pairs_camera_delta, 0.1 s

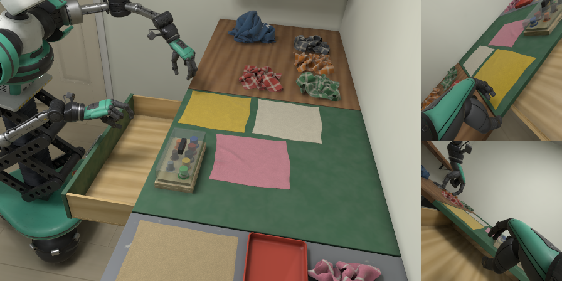R -304 -71 1317, 66 51 55, 73 -61 -31, 46, tips 15 17 124, 24 77 126, 7 78 125, -10 40 66, -21 39 59. L -113 -271 1529, -5 79 61, -87 -34 37, 46, tips 15 -17 124, 24 -77 125, 6 -77 125, -10 -40 66, -21 -39 60. Base. Camera 1643, 5 -79 -60

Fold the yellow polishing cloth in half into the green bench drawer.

R: position x=+39 y=-16 z=+12 rotation rx=-1.5 ry=-4.8 rz=+6.2 grip=-1 thumb thumb_x=+0 thumb_y=+0 thumb_z=+0 ring ring_x=+0 ring_y=+0 ring_z=+0 little little_x=+1 little_y=+0 little_z=-1 | L: position x=+8 y=+5 z=+2 rotation rx=+0.0 ry=+0.0 rz=-0.1 grip=+1 thumb thumb_x=+0 thumb_y=+0 thumb_z=+0 index index_x=+0 index_y=+0 index_z=+0 middle middle_x=+0 middle_y=+1 middle_z=+0 ring ring_x=+0 ring_y=+0 ring_z=+0 little little_x=+0 little_y=+0 little_z=+0 | base forward=+0 left=+0 turn_left=+0.0
